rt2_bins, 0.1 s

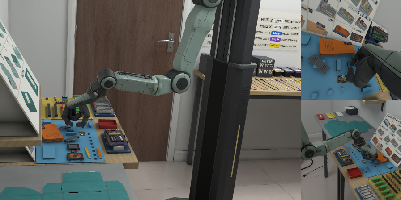R 625 -120 24, 5 6 -100, 66 -75 -1, 1, tips 22 42 129, 24 71 131, 8 52 89, -14 48 80. Camera 1319 1511 705, -53 -80 -29, -85 53 9

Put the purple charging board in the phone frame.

0 130 125 128 127 129 112 254 128 128 128 128 128 128 128 128 128 128 128 128
